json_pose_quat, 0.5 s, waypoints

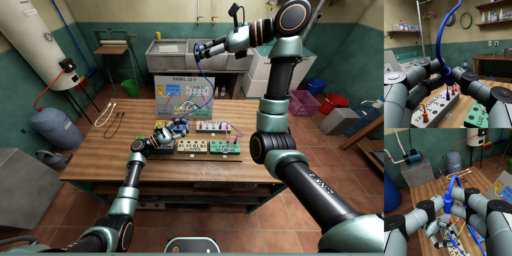R 609 -29 573, 30 86 -40, 93 -36 -8, 5, tips 0 -13 145, 12 9 147, -12 10 146. L 604 34 250, 49 -85 19, -85 -52 -12, 5, tips 0 12 145, 12 -10 146, -12 -11 147. Base. Head 0 48. Camera 134 0 747, 67 0 -74, 0 -100 0
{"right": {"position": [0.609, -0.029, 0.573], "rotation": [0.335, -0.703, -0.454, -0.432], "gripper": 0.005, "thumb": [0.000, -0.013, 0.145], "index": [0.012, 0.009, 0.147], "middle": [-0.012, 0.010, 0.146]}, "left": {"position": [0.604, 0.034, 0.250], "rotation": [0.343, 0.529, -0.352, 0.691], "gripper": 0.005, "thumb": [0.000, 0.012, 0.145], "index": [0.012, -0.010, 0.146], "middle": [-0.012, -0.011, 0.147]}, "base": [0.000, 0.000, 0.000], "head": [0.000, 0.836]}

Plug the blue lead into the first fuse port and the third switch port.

{"right": {"position": [0.688, -0.066, 0.455], "rotation": [0.285, -0.752, -0.364, -0.471], "gripper": 0.000, "thumb": [0.000, 0.001, 0.139], "index": [0.012, -0.003, 0.142], "middle": [-0.012, 0.000, 0.142]}, "left": {"position": [0.643, -0.004, 0.292], "rotation": [0.325, 0.549, -0.478, 0.603], "gripper": 0.000, "thumb": [0.000, -0.005, 0.137], "index": [0.012, 0.002, 0.141], "middle": [-0.012, 0.005, 0.139]}}
